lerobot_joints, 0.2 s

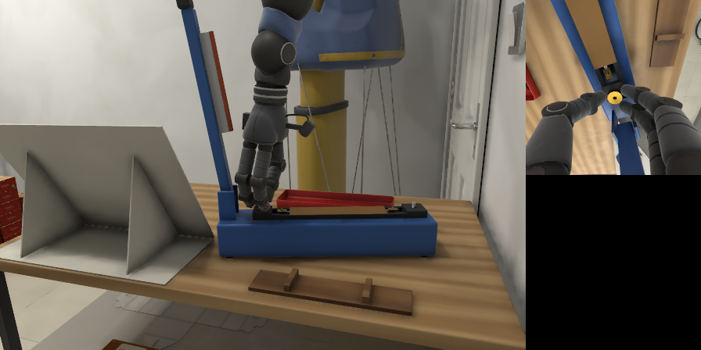R joints 24 104 -73 84 -49 14 159, 256 -1003 111, -12 -3 -99, 16 -99 1, 23, tips 0 -24 177, 15 22 178, -15 21 178. Torso joints 908. Base. Camera 693 -1597 356, -57 78 -27, 81 58 -4
{"j1.pos": 24.1, "j2.pos": 103.7, "j3.pos": -73.1, "j4.pos": 84.0, "j5.pos": -49.3, "j6.pos": 13.9, "j7.pos": 159.0, "grip.pos": 15, "thumb_x.pos": 0.0, "thumb_y.pos": -23.9, "thumb_z.pos": 176.6, "index_x.pos": 15.2, "index_y.pos": 21.9, "index_z.pos": 178.1, "middle_x.pos": -15.2, "middle_y.pos": 20.8, "middle_z.pos": 178.1, "t1.pos": 908.3, "forward.pos": 0.0, "left.pos": 0.0, "turn_left.pos": 0.0}

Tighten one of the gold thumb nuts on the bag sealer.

{"j1.pos": 23.9, "j2.pos": 103.7, "j3.pos": -72.9, "j4.pos": 84.0, "j5.pos": -49.2, "j6.pos": 13.7, "j7.pos": 157.6, "grip.pos": 16, "thumb_x.pos": 0.0, "thumb_y.pos": -23.6, "thumb_z.pos": 176.5, "index_x.pos": 15.2, "index_y.pos": 22.9, "index_z.pos": 178.1, "middle_x.pos": -15.2, "middle_y.pos": 22.8, "middle_z.pos": 178.1, "t1.pos": 908.3, "forward.pos": 0.0, "left.pos": 0.0, "turn_left.pos": 0.0}
